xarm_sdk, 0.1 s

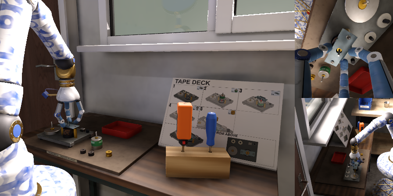R 332 329 97, 0 0 -100, 92 39 0, 33, tips 0 -36 147, 14 11 146, -17 11 145. Base. Camera 45 -561 377, 60 77 -20, 79 -62 -1
arm.set_servo_cartesian([331.7, 329.0, 96.8, 179.8, -0.1, 113.2])
arm.set_gripper_position(197)
arm.move_thumb(0.0, -35.5, 147.1)
arm.move_index(14.2, 10.6, 146.2)
arm.move_middle(-17.0, 10.9, 145.5)
base.move(0.0, 0.0, 0.0)

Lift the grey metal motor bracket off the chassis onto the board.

arm.set_servo_cartesian([332.1, 328.3, 97.9, 179.9, -0.1, 113.2])
arm.set_gripper_position(107)
arm.move_thumb(0.0, -29.9, 145.8)
arm.move_index(11.7, 6.3, 144.5)
arm.move_middle(-15.1, 8.4, 144.4)
